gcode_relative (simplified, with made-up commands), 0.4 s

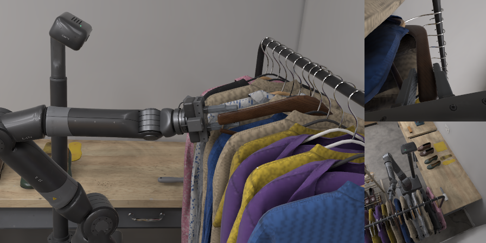R 401 -209 1415, 91 -33 25, -25 2 97, 31. Camera 104 -1316 1782, 14 93 -33, 99 -12 7

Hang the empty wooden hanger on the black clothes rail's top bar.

G91 G1 X0.0 Y0.0 Z0.1 A0.0 B0.4 C-0.1 S43.8
